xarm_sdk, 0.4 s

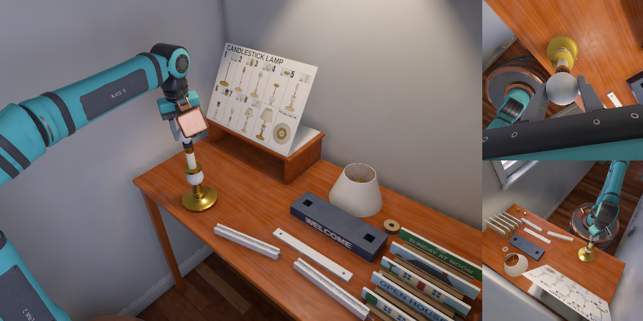R 620 52 277, -1 0 -100, 86 -51 0, 46. Base. Camera 99 -639 816, 58 53 -61, 62 -78 -8
arm.set_servo_cartesian([620.1, 51.7, 276.7, -179.8, 0.3, 59.3])
arm.set_gripper_position(357)
base.move(0.0, 0.0, 0.0)

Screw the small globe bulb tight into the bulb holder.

arm.set_servo_cartesian([620.1, 51.4, 276.6, -179.7, 0.2, 59.3])
arm.set_gripper_position(496)
base.move(0.1, 0.0, 0.0)
